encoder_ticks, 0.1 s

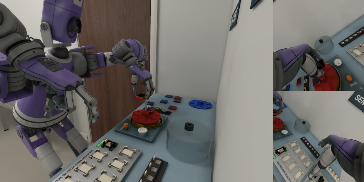R joints 97 65 -28 128 82 -97 33, 448 -230 1033, -1 0 -100, 94 35 -1, 96, tips 15 -12 123, 24 105 124, 6 106 125, -10 40 67. L joints 131 52 -81 135 67 -92 82, 458 126 971, 0 0 -100, -100 -1 0, 33, tips 16 -22 124, 24 -70 125, 6 -70 125, -10 -43 56. Torso joints 327. Base. Camera 734 -423 1193, -46 83 -31, 88 48 -2
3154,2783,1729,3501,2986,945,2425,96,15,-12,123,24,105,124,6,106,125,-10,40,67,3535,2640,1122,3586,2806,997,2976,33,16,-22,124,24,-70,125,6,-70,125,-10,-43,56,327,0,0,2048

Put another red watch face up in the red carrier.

3155,2782,1728,3501,2985,945,2425,96,15,-12,123,23,106,124,6,106,125,-10,40,66,3527,2643,1118,3590,2796,1001,2978,19,16,-36,122,23,-63,123,6,-63,123,-10,-43,56,327,0,0,2048
